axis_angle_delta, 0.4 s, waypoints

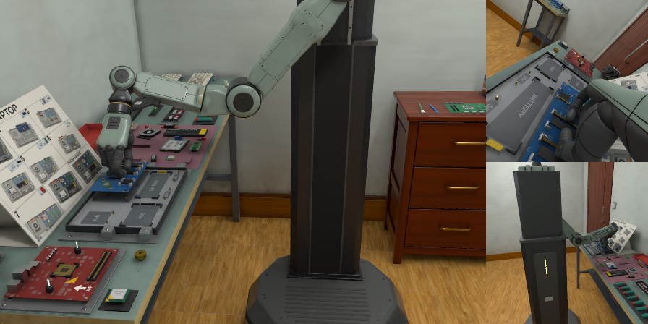R 269 -583 40, 1 0 -100, 100 -4 1, 7, tips 22 37 129, 24 73 131, 8 54 76, -13 51 68. Base. Camera 1442 -106 618, -90 -11 -41, -11 99 -4

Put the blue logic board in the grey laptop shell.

position: 0.1 0.0 -1.5; rotation: 0.90 0.39 -0.21 0.9; gripper: 0.0; thumb: 0.1 1.2 -0.5; index: 0.2 -1.1 -0.5; middle: 0.0 0.0 0.1; ring: 0.0 0.0 0.0
base: 0.0 0.0 0.0
